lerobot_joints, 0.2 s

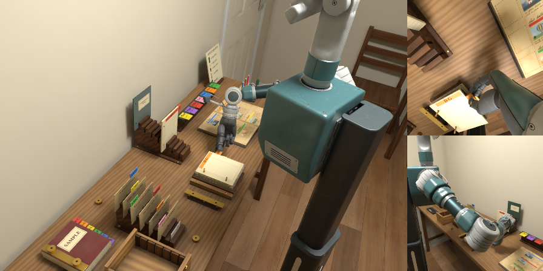R joints 45 52 -71 97 87 -73 89, 401 -113 66, -52 71 -47, 31 -36 -88, 11, tips 15 34 124, 24 61 126, 6 61 125, -10 43 56, -22 41 51. Torso joints 792. Base. Camera -276 758 955, 53 -60 -60, -70 -71 9
{"j1.pos": 44.7, "j2.pos": 52.0, "j3.pos": -70.6, "j4.pos": 97.1, "j5.pos": 86.6, "j6.pos": -73.1, "j7.pos": 89.2, "grip.pos": 12, "thumb_x.pos": 15.4, "thumb_y.pos": 34.5, "thumb_z.pos": 124.1, "index_x.pos": 24.0, "index_y.pos": 61.2, "index_z.pos": 126.3, "middle_x.pos": 6.2, "middle_y.pos": 60.6, "middle_z.pos": 125.2, "ring_x.pos": -9.9, "ring_y.pos": 43.1, "ring_z.pos": 55.6, "little_x.pos": -21.9, "little_y.pos": 41.4, "little_z.pos": 50.8, "t1.pos": 791.7, "forward.pos": 0.0, "left.pos": 0.0, "turn_left.pos": 0.0}

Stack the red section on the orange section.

{"j1.pos": 43.7, "j2.pos": 53.3, "j3.pos": -66.2, "j4.pos": 95.9, "j5.pos": 88.6, "j6.pos": -65.6, "j7.pos": 76.1, "grip.pos": 12, "thumb_x.pos": 15.5, "thumb_y.pos": 34.4, "thumb_z.pos": 124.1, "index_x.pos": 24.0, "index_y.pos": 61.0, "index_z.pos": 126.3, "middle_x.pos": 6.2, "middle_y.pos": 60.6, "middle_z.pos": 125.2, "ring_x.pos": -9.9, "ring_y.pos": 43.3, "ring_z.pos": 55.3, "little_x.pos": -21.6, "little_y.pos": 41.4, "little_z.pos": 50.9, "t1.pos": 791.7, "forward.pos": 0.0, "left.pos": 0.0, "turn_left.pos": 0.0}
